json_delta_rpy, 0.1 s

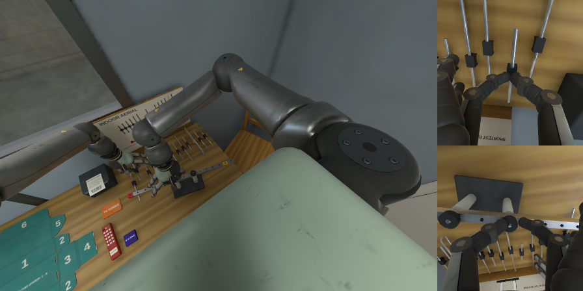R 406 -11 135, 0 6 -100, 8 100 6, 16, tips 0 -14 141, 23 95 135, 0 20 146, -23 96 135. L 612 127 63, -1 -6 -100, -1 100 -6, 0, tips 0 9 144, 23 -78 145, 0 -7 147, -23 -78 145. Base. Camera 112 -41 760, 43 -32 -84, -59 -81 0

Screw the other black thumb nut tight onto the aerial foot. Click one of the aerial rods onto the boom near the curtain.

{"right": {"grip": 0.31, "thumb": {"thumb_x": 0.0, "thumb_y": -3.1, "thumb_z": 0.1}, "middle": {"middle_x": 0.0, "middle_y": -2.2, "middle_z": 0.1}}}
